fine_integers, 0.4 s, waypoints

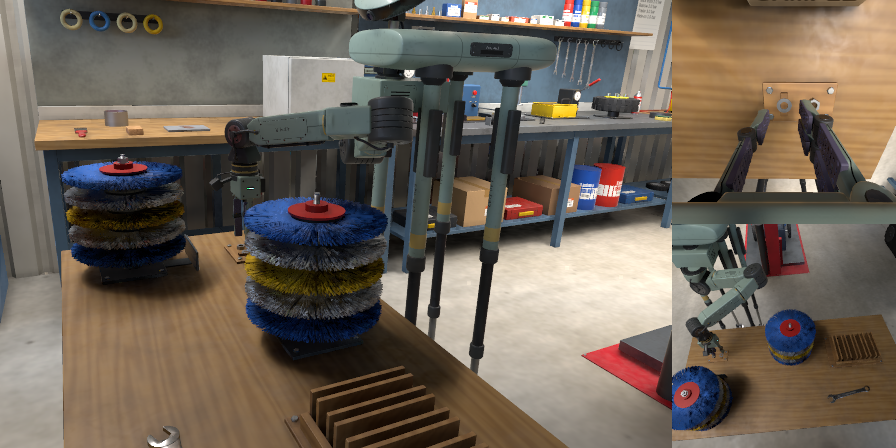R 566 97 72, 0 0 -100, 13 -99 0, 38. Base. Camera 773 1347 502, -32 -90 -31, -95 32 4
56589,9665,7162,-31318,-2067,58,3783,0,0,0

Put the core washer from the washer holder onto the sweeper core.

56651,9740,3200,-31353,-2071,-16,3783,-17,22,0
